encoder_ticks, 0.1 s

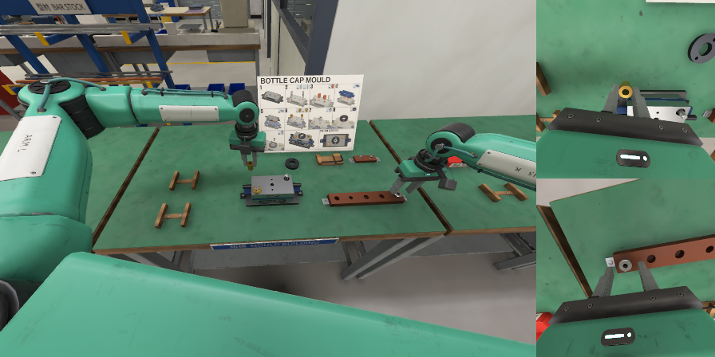R joints 99 62 -109 104 -89 78 -151, 563 -370 55, 0 -1 -100, -22 98 -1, 46. L joints 97 38 -102 104 93 -82 -112, 571 156 88, 0 1 -100, 5 -100 -1, 24. Torso joints 607. Camera 132 12 543, 63 11 -77, 17 -98 0
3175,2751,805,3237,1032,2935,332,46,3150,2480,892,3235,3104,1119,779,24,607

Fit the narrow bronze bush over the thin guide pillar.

3175,2752,805,3237,1032,2934,332,46,3158,2420,915,3235,3121,1099,872,0,607
